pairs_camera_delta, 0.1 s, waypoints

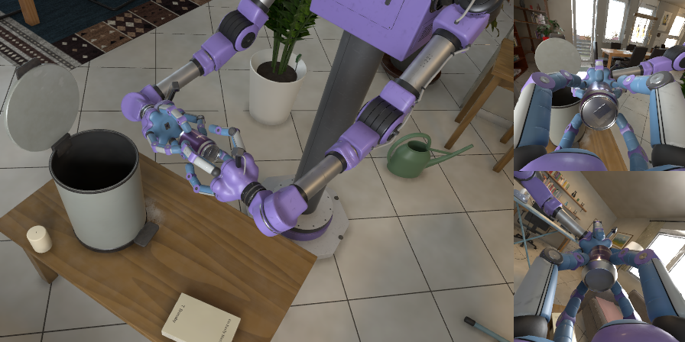R -178 -81 1064, 68 43 -60, -73 52 -45, 60, tips 0 -39 179, 40 0 178, 0 40 178, -40 0 178. L -139 -56 1028, -68 -57 46, 53 -82 -24, 97, tips 0 58 178, 58 0 178, 0 -59 178, -58 0 178. Camera 1279, 14 -64 -76

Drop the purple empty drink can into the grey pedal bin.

R: position x=-1 y=+0 z=+0 rotation rx=+0.1 ry=+0.1 rz=+0.1 grip=-15 thumb thumb_x=+0 thumb_y=+9 thumb_z=-3 index index_x=-13 index_y=+0 index_z=-5 middle middle_x=+0 middle_y=-12 middle_z=-4 ring ring_x=+12 ring_y=+0 ring_z=-4 | L: position x=+0 y=+1 z=+0 rotation rx=-0.7 ry=+0.4 rz=-0.5 grip=+6 thumb thumb_x=+0 thumb_y=+4 thumb_z=+1 index index_x=+4 index_y=+0 index_z=+0 middle middle_x=+0 middle_y=-2 middle_z=+0 ring ring_x=-4 ring_y=+0 ring_z=+1
